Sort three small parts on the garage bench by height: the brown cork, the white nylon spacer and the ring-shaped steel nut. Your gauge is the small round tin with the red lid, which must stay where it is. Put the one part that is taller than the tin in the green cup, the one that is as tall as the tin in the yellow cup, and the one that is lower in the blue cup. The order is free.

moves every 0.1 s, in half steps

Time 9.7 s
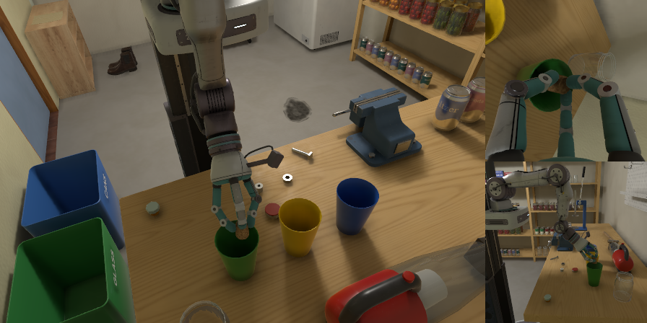C543 R492614329516567428423463448015t500483623i507504618m485509622e482518374

R495508474i499499499m510493495
Rm510492495
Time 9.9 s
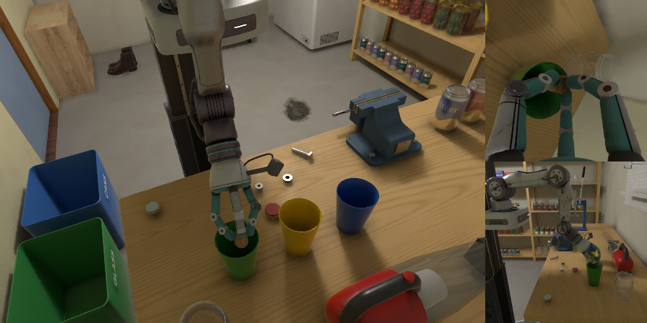C543 R492614327516567428423463449015t500483623i506504618m485509622e481520373

Rm509492495
R496498502i500499500m509492495
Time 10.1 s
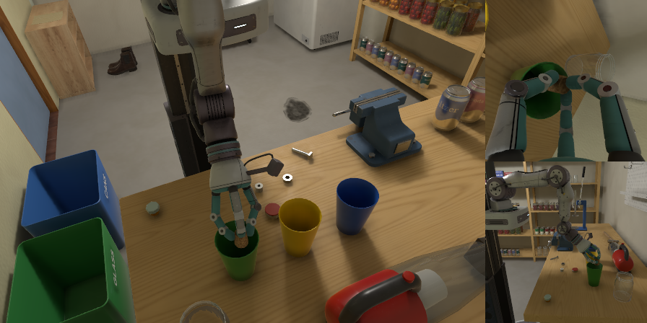C543 R492614327516567428423463449014t500483623i506504618m485509623e481520373

R497498501i500499500m509492495
Ri500499500m509492495
R500508500i500499500m509492495
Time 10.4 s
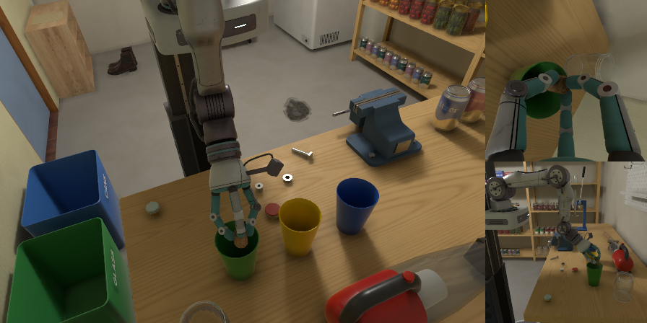C543 R491614327516567428423463449014t500483623i506504618m485509623e481520373

R498526499i500499500m509492495
R498530499i500499500m509492495
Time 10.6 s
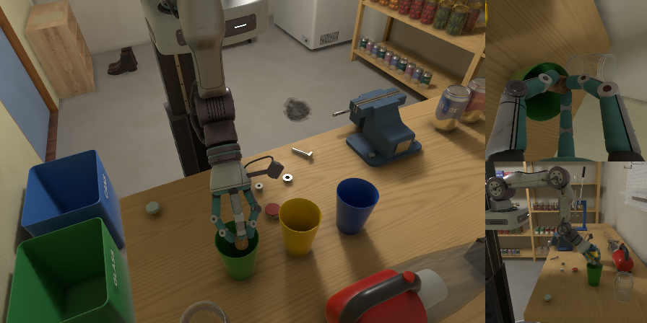C543 R492617327516567428423463449014t500483623i506504618m485509623e481522373

Ri500499500m509491495
Ri500499500m509491495
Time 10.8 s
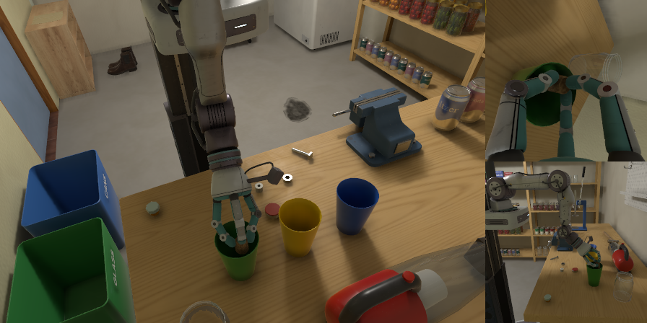C543 R492619326516567428423463449014t500483623i506504618m485509623e481524373

Ri500499500m509491495
Ri500499500m509491495
Ri500499500m509491495
R497500501t500507497i500499500m507493496
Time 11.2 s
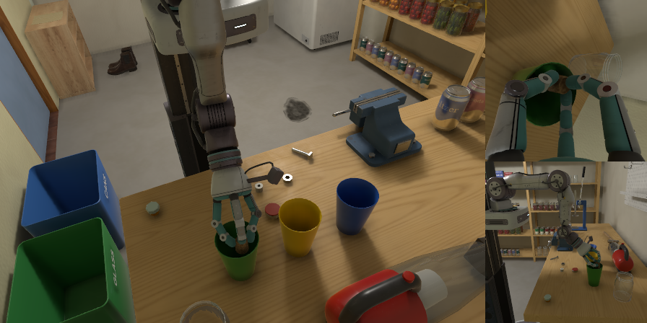C543 R492619326516567428423463449014t500483623i506504618m485509623e481524373

R497502501t500502499m502498499
R497504501t500499500i501501500m499501500
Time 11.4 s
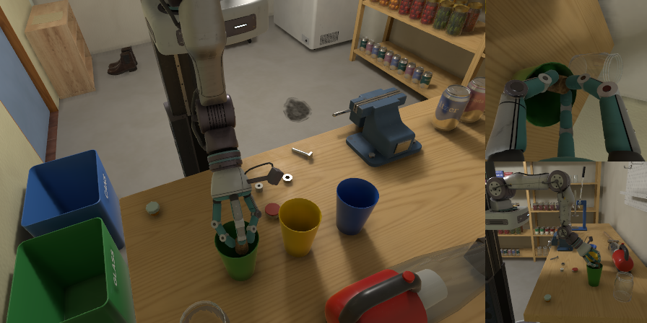C543 R492619326516567428423463449015t500483623i506504618m484509623e481524373

Rt500497500i503502500m497502500
R499500502t500495500i505503501m496502500
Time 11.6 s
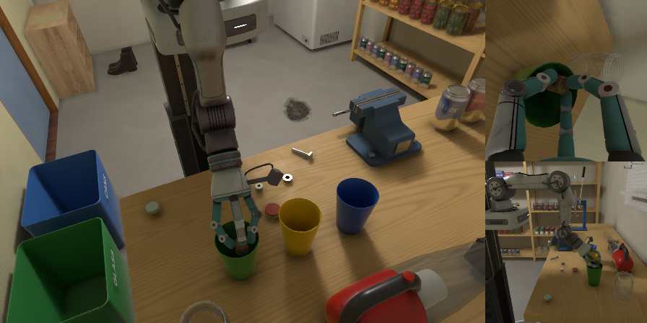C543 R491619326516567428423463449019t500481623i507504618m482510623e481525373

R499500502t500494500i509505503m496503500
Rt500496500i510506504m497502500
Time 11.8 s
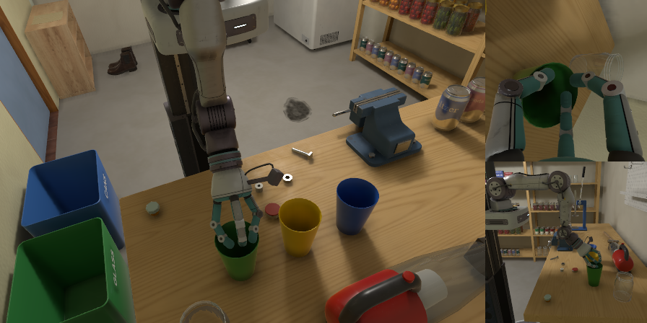C543 R492620326516567428423463449025t500478623i510506619m480511623e481525373

Ri509505503m499501500
Ri506504502
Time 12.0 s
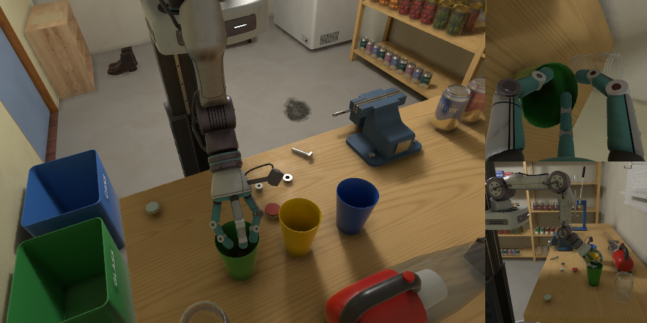C543 R492620326516567428423463449032t500476623i517510622m479512623e481525373

R498498503t500498500i505503501m499501500
R498482511i504502501
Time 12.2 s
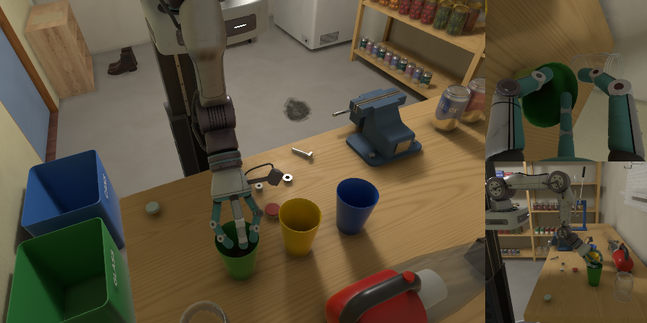C543 R492619327516567428423463449035t500475623i520511622m479512623e481525373

R498464524500498500500
R500462556500496500500
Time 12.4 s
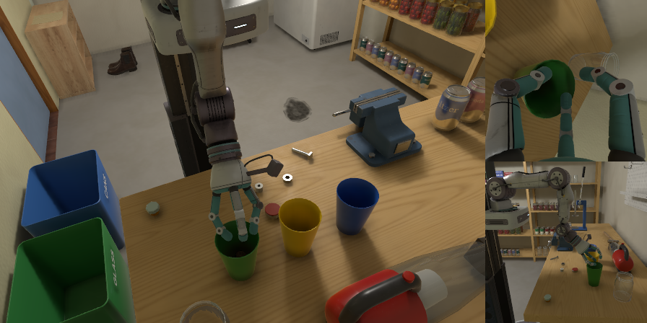C543 R492616328516567428423463448037t500474623i521512623m478513623e481522373

R504476588502492501500
R508500606502490501500
